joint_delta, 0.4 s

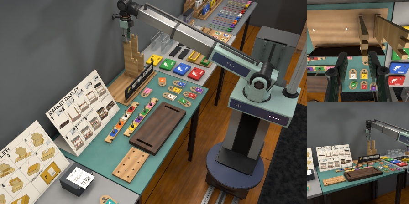R joints 87 106 217 213 0 -106 2, 98 -855 1129, -1 0 -100, -100 -1 1, 36. Torso joints 626. Base. Camera 1497 107 2148, -64 -35 -68, -48 87 0

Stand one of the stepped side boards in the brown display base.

R509492501501500507499500 B500500500
